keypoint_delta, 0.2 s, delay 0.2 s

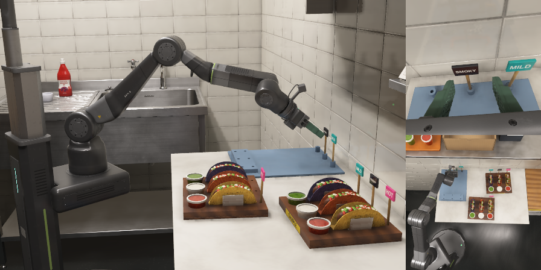R 384 450 1620, 79 62 6, 7 0 -100, 54. Base. Camera 561, -1 27 96, 100 2 0

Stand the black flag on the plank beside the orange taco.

R507501512500499500500499500 B500500500
